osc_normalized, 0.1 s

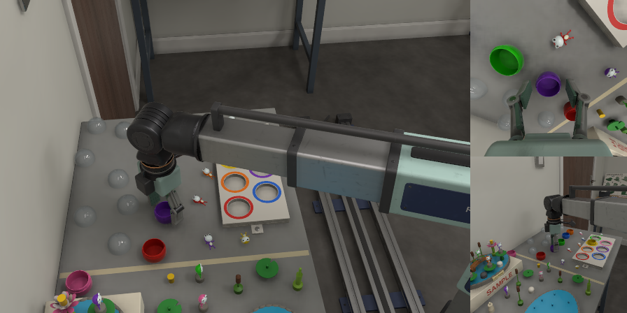R 337 -660 26, 0 0 -100, 2 100 0, 62. Base. Camera 720 -101 861, -51 -48 -72, -68 73 0

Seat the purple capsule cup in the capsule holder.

[0.000, 0.000, 0.000, 0.000, 0.000, 0.000, 0.20, 0.000, 0.000, 0.000]
